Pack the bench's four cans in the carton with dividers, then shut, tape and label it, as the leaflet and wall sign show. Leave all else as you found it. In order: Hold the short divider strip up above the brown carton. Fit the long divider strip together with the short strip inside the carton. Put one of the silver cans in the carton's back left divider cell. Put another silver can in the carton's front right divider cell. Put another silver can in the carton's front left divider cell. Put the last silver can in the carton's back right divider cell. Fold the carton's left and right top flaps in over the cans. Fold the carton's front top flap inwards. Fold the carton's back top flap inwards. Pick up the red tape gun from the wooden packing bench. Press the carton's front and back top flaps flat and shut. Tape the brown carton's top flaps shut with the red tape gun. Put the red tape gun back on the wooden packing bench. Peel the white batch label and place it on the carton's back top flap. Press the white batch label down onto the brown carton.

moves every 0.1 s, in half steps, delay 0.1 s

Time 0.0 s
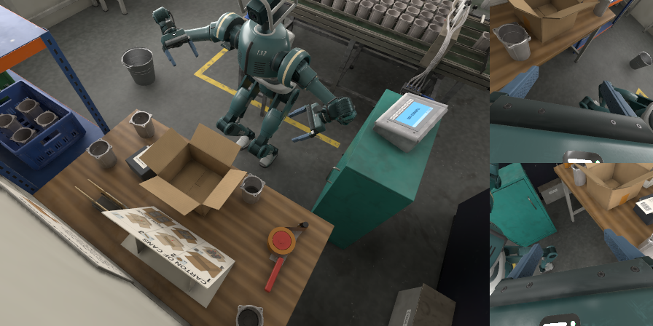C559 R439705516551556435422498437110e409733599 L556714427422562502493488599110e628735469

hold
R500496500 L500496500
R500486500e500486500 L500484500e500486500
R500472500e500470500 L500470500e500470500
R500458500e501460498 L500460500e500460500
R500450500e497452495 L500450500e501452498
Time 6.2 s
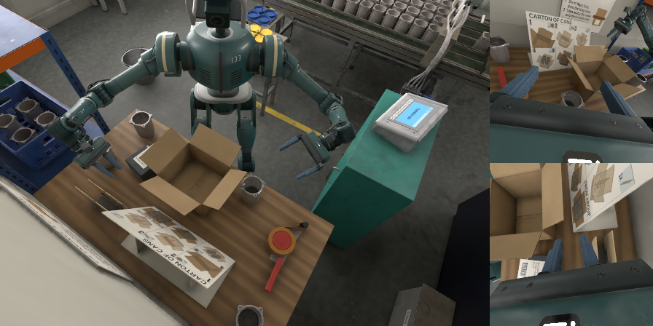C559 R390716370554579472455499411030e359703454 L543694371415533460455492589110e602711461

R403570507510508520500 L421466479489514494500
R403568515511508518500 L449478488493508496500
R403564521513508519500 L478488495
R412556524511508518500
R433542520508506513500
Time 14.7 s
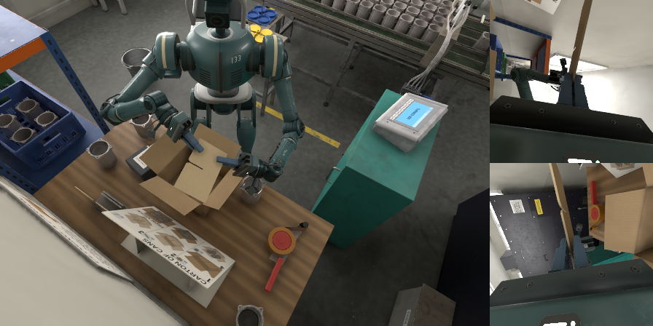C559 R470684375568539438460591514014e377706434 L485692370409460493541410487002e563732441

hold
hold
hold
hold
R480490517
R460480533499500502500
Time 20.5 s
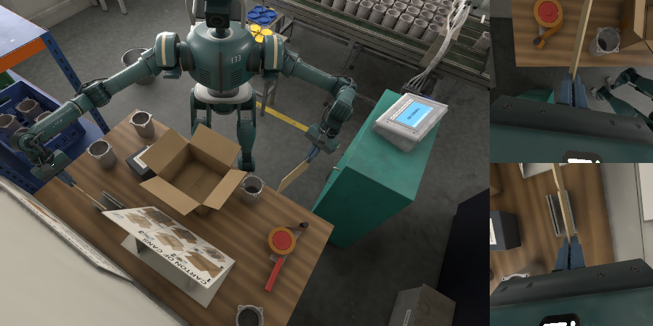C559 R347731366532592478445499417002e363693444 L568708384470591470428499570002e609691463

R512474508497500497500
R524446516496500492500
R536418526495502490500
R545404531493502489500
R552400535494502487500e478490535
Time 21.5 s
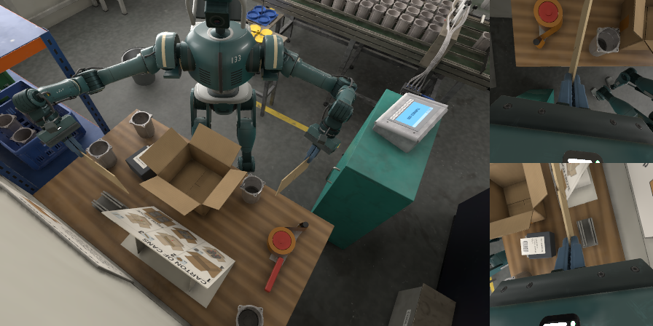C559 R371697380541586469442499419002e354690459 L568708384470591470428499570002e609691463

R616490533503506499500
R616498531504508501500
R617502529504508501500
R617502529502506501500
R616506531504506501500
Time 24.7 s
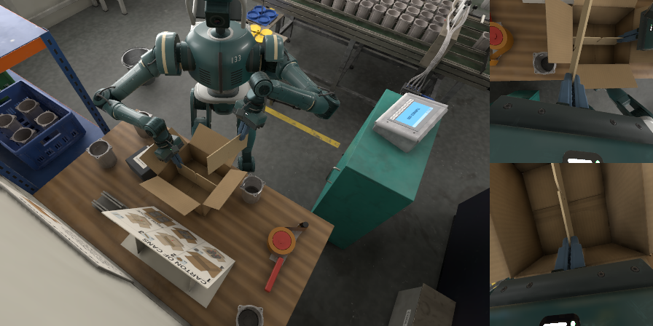C559 R440751400531593479445499416002e363712454 L501695398475593474428500570002e579678428

R500502500 L384508520502500501500
L391528511
L421562498500500500500
L454590485
L481588486
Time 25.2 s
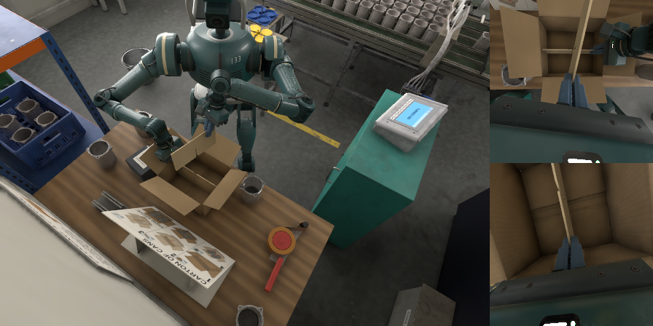C559 R440752400531593478445499416002e363713454 L472701401476594475428500569002e555676418

L496568494
L500536500
L502510501502500501500
hold
L501500498
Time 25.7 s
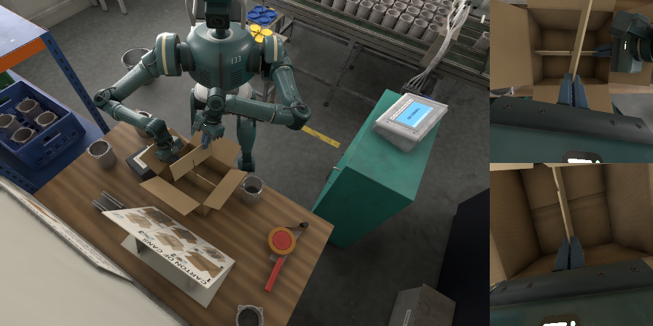C559 R440752400531593478445499416002e363713454 L469716400476594475428500569002e554684418

L499504497
L498520493501500498500
L497536489503500497500
L497546491
L497548497501496498500
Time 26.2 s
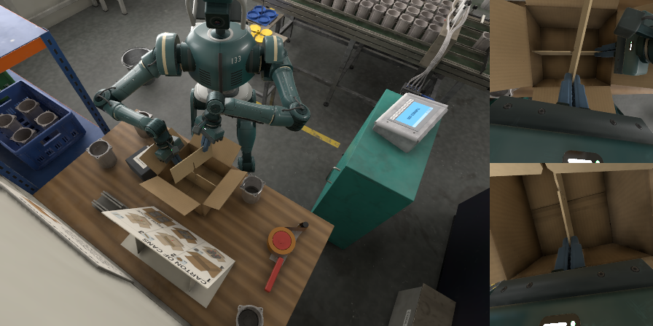C559 R440752400531593478445499416002e363713454 L469720398477594477428500569002e554686418

L495546503500486500500
L489542507500478500500
L489540507500476500500
L492540506500478500500
L495538503499486502500
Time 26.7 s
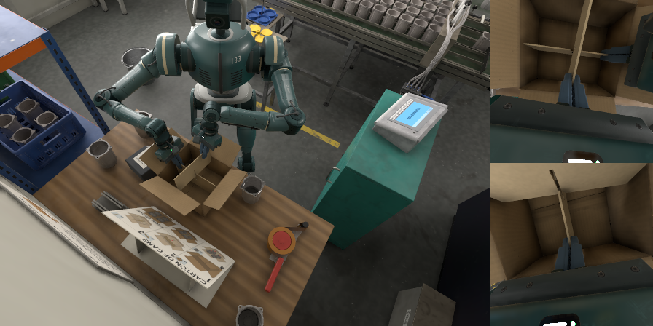C559 R440752400531593478445499416002e363713454 L467733399481595474419500558002e551692418

L497538501
L500536500
L500536500
L498540499
L500546500
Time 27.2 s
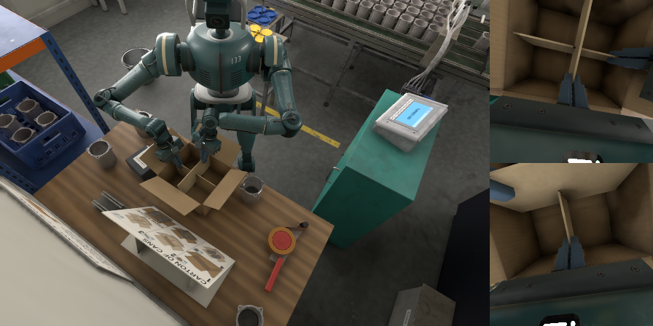C559 R440752400531593478445499416002e363713454 L467743399482594472415500553002e551697419

L498544499
L498540499
L500524500
L500508500
hold
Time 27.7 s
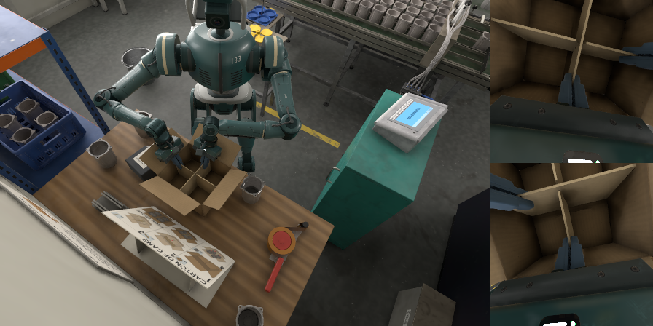C559 R440752400531593478445499416002e363713454 L467754400483595472415500553002e551703420

hold
R500502500501500498522 L500500500502500501522
hold
hold
hold
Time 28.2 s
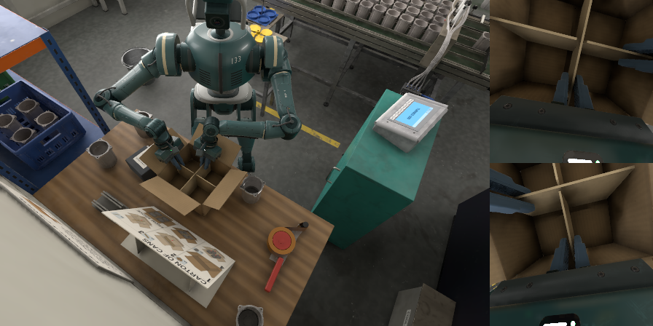C559 R440752400531593479445499416021e363713454 L467754400482595473416499554021e551703420

hold
hold
L500496500
L504474506
R500496500 L510448514498500499504
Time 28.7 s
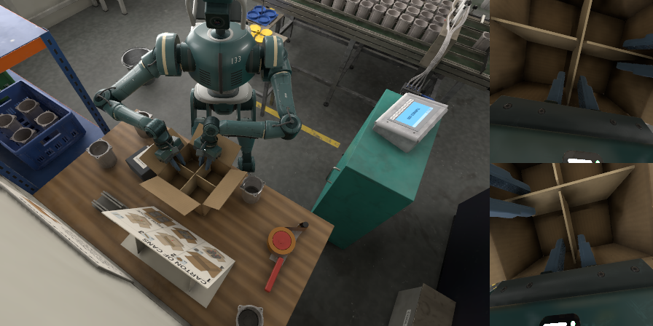C559 R440752400531593479445499416024e363713455 L467753400482595473416499553024e551703420

R492474506 L513430517
R482450509 L517422514
R470436503 L539422498501506498500
R459434489500502500500e480458510 L565428481501510498500
R445438461499506497500 L590450468500512500500
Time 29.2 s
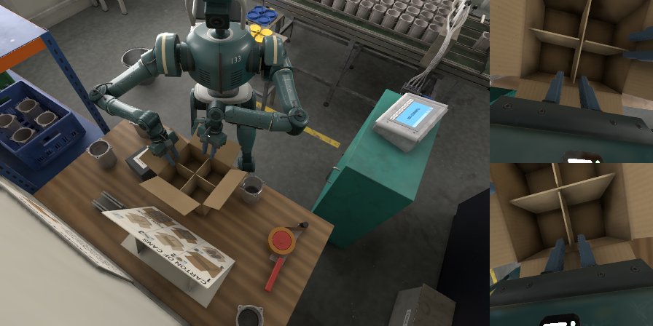C559 R435741400532592478445499417024e360708456 L474733402482595473417500556028e556694419

R428442437497508495500 L607474461500516500500
R419444426496508494500 L615488457500516500500
R420444422496510494500 L615490457498514499500
R420446422496510494500 L615492457498514499500
R419446424496510494500 L613498454500516500500
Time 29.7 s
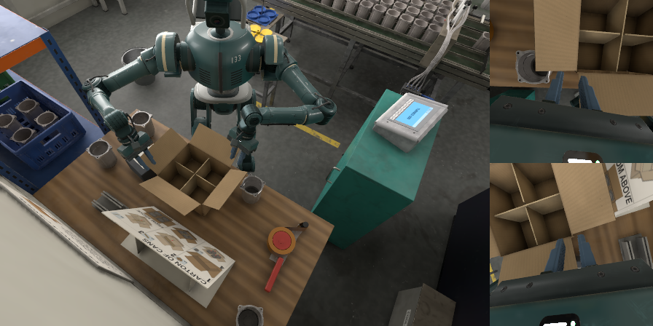C559 R415724382534590473438500421024e357700457 L504726391478594475425500567028e582690430

R419446424495510496500 L595524453499514502500
R423448427495510496500 L569550455500512500500
R437458440497508497500 L530562465
R455470456499506497500 L498558480498502499500
R476484478 L490534493
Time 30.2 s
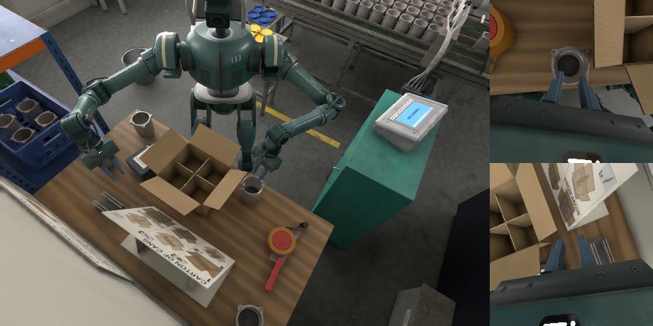C559 R395711364537587467432501426024e360696449 L523736381475594478433500574028e594693441

L497510497
R500500500497500501500
hold
hold
L495518496
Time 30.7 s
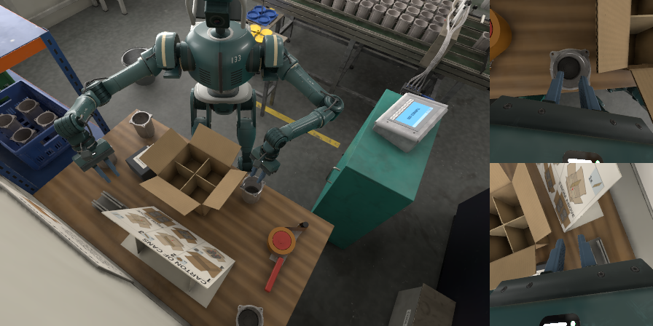C559 R393709362536587466432500427024e361695447 L522739380475594477433500574028e593695441

L492536493
L490544491502500501500
L488544490
L490540493
L494534494500498500539
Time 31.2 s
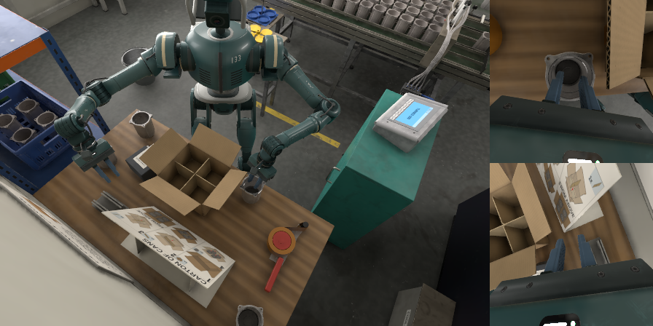C559 R393709362536587466432500427024e361695447 L520749378475594477433500574028e590699439

L495520496
L499508497
hold
hold
L500500500
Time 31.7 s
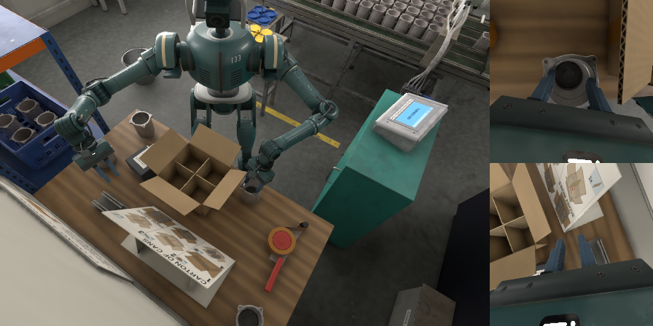C559 R393709362536587466432500427024e361695447 L519753377475594477432500573056e589701439

hold
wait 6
L515494499
L532486500
L539470498
L539454498
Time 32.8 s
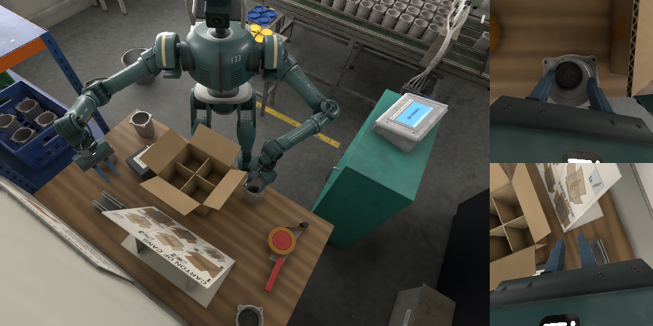C559 R393709362536587466432500427024e361695447 L523752377475594477432500573057e591701440

L524434497
L509418499
L500412500
L499410502
L499402502e497452489
